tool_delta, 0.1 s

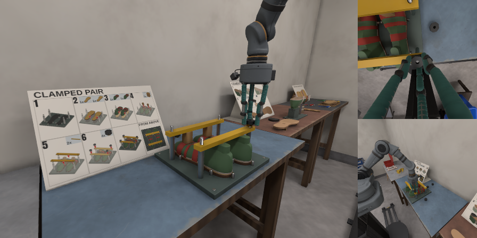R 264 163 592, 0 100 0, 26 0 96, 34. Base. Camera 311, 0 26 97, 100 0 0

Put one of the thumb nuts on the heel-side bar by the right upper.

R501501502501501560491 B500500500
